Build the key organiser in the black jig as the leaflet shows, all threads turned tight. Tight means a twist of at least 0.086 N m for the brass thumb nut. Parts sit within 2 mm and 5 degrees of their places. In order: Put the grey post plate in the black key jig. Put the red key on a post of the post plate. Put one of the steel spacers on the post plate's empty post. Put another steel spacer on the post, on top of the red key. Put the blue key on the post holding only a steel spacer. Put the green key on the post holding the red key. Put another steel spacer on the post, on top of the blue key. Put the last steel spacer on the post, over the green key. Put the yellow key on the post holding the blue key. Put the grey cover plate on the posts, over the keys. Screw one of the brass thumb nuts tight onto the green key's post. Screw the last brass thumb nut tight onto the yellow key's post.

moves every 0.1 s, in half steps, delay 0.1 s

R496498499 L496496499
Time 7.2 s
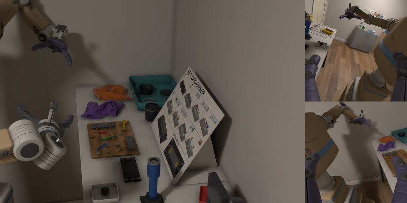C527 R427652525477507597592533520126t500426646i500574647e383643445 L407655649503507400409458494126t500575646i500426647e358613709

B503498500
B509494500
L501498496 B518488500
B527482500
B534477500
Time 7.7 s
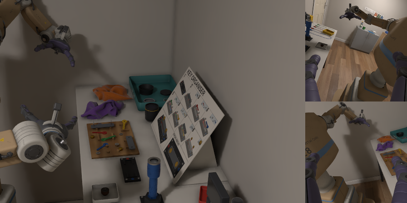C527 R434652520477507597592533520126t500426646i500574647e390643440 L413655644503507400409458494126t500575646i500426647e365613704

B538475500
B541473500
R496496501 B541473500
B538474500
B534477499
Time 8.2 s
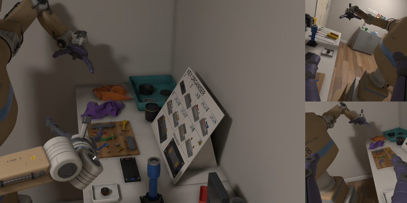C527 R455652503477507597592533520126t500426646i500574647e410643424 L435655628503507400410458494126t500575646i500426647e385613688

B528482499
B519488500
B510494500
hold
hold
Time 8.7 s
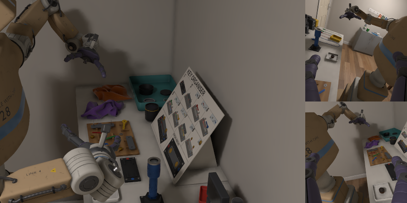C527 R463652497477507597592533520126t500426646i500574647e418643417 L443655621503507400409458494126t500575646i500426647e394612682

hold
hold
hold
hold
hold
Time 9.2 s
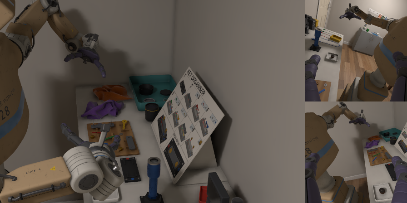C527 R463652497477507597592533520126t500426646i500574647e419643418 L443655622503507400410458494126t500575646i500426647e394613682

hold
hold
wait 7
L498498499498498506500t500493500i500507500
L498498499496494515500t500488500i500512500
L498498499493490531500t500489500i500511500
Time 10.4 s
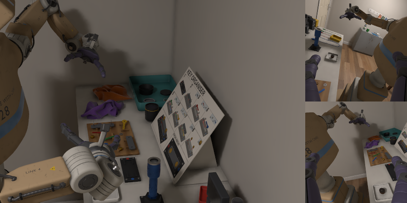C527 R463652497477507597592533520126t500426646i500574647e419643418 L443655622504506400411455493123t500570646i500430647e393613682

L496498499490486545500t500491500i500511500
L498498501484482560500t500493500i500511500
L498500501478480573500t500495500i500511500
L499504502474482586500t500495500i500511500
L501506502473486592500t500494500i500511498
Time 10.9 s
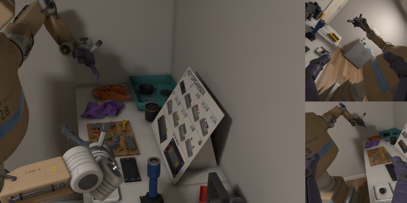C527 R463652497477507597592533520126t500426646i500574647e419643418 L443655622519498402449414492092t500557646i500448647e390615683

L501508502470492593500t500493499i500511493
L503512503470496595500t500492500i500512488
L503516503472500594500t500492498i500512486
L503518505474504595500t500492495i500511490
L505520505476508595500t500492492i500509495
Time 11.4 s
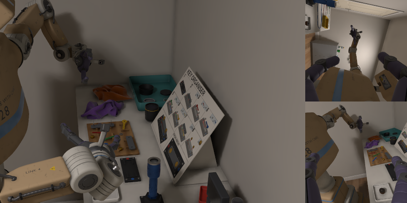C527 R463652497477507597592533520126t500426646i500574647e419643418 L445659624528493404535408517061t500545645i500468633e388620684

L505522504478512594500t500491489i500503498
L507524504485514593500t500489489i500503500
L507528506489516592500t500491492i500502500
L507530506497518588500t500493496
L507532504501518585500t500498501i500503499
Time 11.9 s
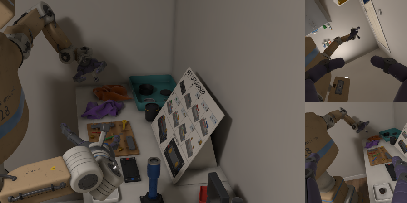C527 R463652497477507597592533520126t500426646i500574647e419643418 L447667625519500402594472519039t500530630i500474631e388626685

L507532504508518583500t500498502i500513495
L507532504514518576500t500499499i500499500
L505524505518514563500t500498498i500497501
L501518504520510549500
L499514502520508541500t500499500i500497501
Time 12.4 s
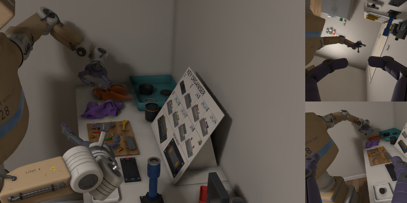C527 R463652497477507597592533520126t500426646i500574647e419643418 L450676627499516401592538505033t500526630i500477630e394629685

L502514501524508542500
L504522501534508551500
L506528502544508558500
L506530500553504558500
L508530500559500551500
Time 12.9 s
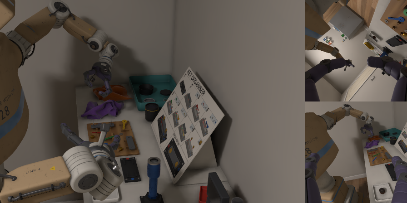C527 R463652497477507597592533520126t500426646i500574647e419643418 L451684628479540411566574517034t500526630i500475630e412616677

L506532502565494543500
L506530502570490534500
L504528499572484524500
L504530499576478517500
L502528499577474507500
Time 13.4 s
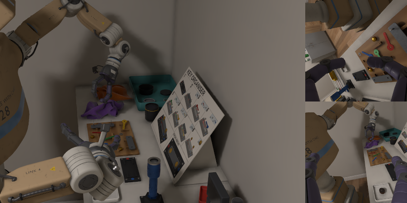C527 R463652497477507597592533520126t500426646i500574647e418643418 L453694629466577446534564569034t500526630i500475630e425601662

L501528498578470496500e517470461
L499524498576464486500e514490479
L499522498573462476500e522504481
L499520498567462468500e537518473
L499520498562462463500e553528457
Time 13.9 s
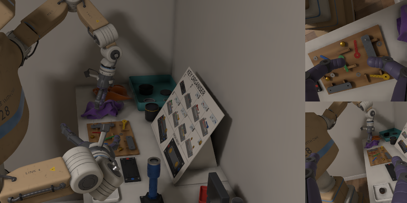C527 R463652497477507597592533520126t500426646i500574647e418643418 L453703630484599501507500600034t500526630i500475630e430599654

L499516498549468464500e557526443
L497514497539474465500e557540445
L497510497526482474500e546558469
L498508499515490481500e533560486
L498506501507494489500e518538495
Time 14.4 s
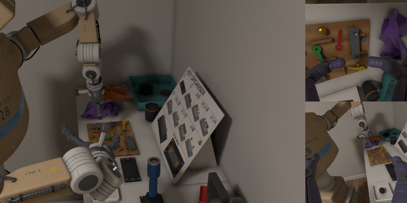C527 R463652497477507597592533520126t500426646i500574647e418643418 L454707630508593536478466591034t500526630i500475630e443611644

L498502501
hold
hold
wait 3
L496496501
hold
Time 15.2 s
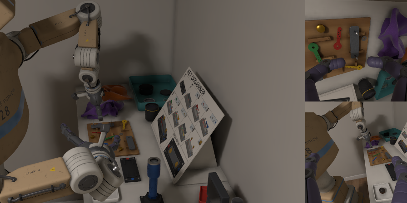C527 R463652497477507597592533520126t500426646i500574647e418643418 L454708630510592538476465590034t500526630i500475630e444613644

hold
L498498501
hold
L501494504
L506488508499496498500
L509482511497492495500
L515476514495490495500
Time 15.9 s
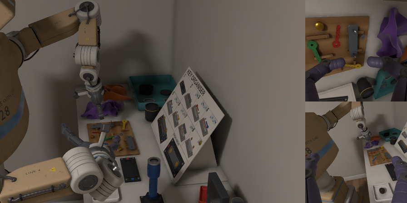C527 R463652497477507597592533520126t500426646i500574647e418643418 L455706631510592538472466590034t500526630i500475630e442611646

L518470517493490494500
L521464522492486492500e468476533
L521460531492484490500e464472534
L517458538493484488500e459474535
L510458546495482488500e457476536
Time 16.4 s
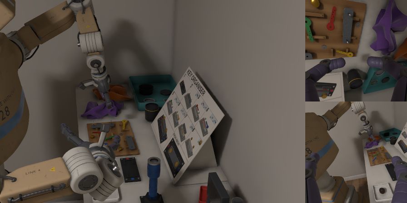C527 R463652497477507597592533520126t500426646i500574647e418643418 L461696638513594533459475588034t500526630i500475630e432605656

L503460557497480489500e453478535
L495462565500480492500e450478532
L483466570502480492500e446480531
L474470574502478492500e443482532
L466476572500476494500e442486530
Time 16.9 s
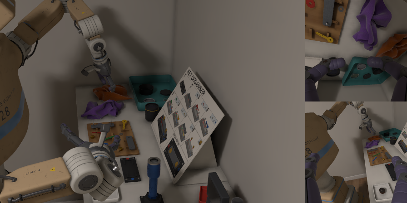C527 R463652497477507597592533520126t500426646i500574647e418643418 L459687656515593534440481578034t500526630i500475630e417599667

L457486567499474496500e442494530
L453494560497474497500e442502530
L451502549492478498500e442508530
L448512540488478499500e440516531
L448522525484480498500e443526528
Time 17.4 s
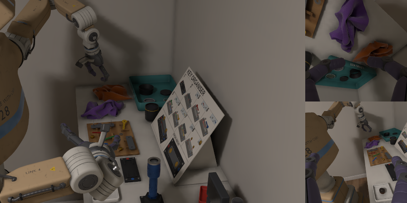C527 R463652497477507597592533520126t500426646i500574647e419643418 L447687671510595530424488564034t500526630i500475630e399602676

L450530509482482499500e449536527
L457536492479486501500e458540524
L463542477477490502500e467550522
L469546462475494501500e476558520
L477548448472500503500e485562519
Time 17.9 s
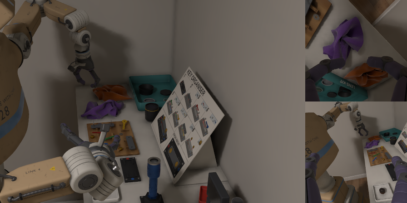C527 R463652497477507597592533520126t500426646i500574647e419643418 L436699667508599510417501556034t500526630i500475630e386614683

L485544440474506503500e498566516
L492538429475510501500e508566510
L500532423475514501500e519562507
L503526420479518502500e531554502
L506520417481522501500e540546498
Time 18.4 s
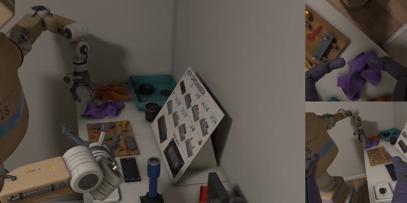C527 R463652497477507597592533520126t500426646i500574647e419643418 L436709647506599486423513563034t500526630i500475630e389630685

L505514422484524500500e541542495
L507506429488526499500e548540492
L505502437492528500500e553530490
L507498446496528499500e556510486
L506494456501528498500e556490486
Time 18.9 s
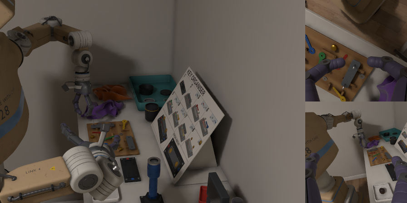C527 R463652497477507597592533520126t500426646i500574647e419643418 L438712628500597476441520578034t500526630i500475630e402638683

Re503500503 L503490466502528499500e552470483
L502488478506526500500e547466482
L503488490511524499500e545466481
L504488499513522497500e540464482
L504484507513518497500e529462483
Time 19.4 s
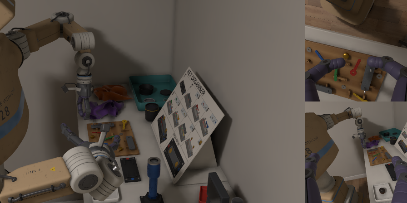C527 R463652497477507597592533520126t500426646i500574647e419643418 L439710623497599483462514591034t500526630i500475630e414629678

L504484516515516498500e525458484
L502482521518514497500e521456483
L504482524518512497500e519458482
L505482526515508498500e513460483
L505480528515506498500e508458486
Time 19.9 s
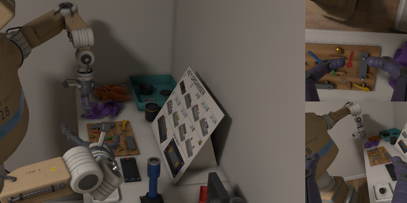C527 R463652497477507597592533520126t500426646i500574647e419643418 L441706629498600498474501596034t500526630i500475630e418618674

L502480530515506498500e506462485
L503482528513504497500e504466486
L501484525513502497500e503468488
L501484521511502497500e503476488
L499486518509502498500e503482488
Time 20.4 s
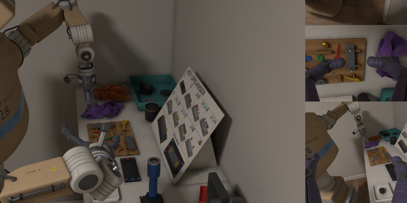C527 R463652497477507597592533520126t500426646i500574647e419643418 L442701637501599510477490597034t500526630i500475630e418610671

L500490515506500500500e502484492
L499492510504500499500e502488494
hold
hold
hold
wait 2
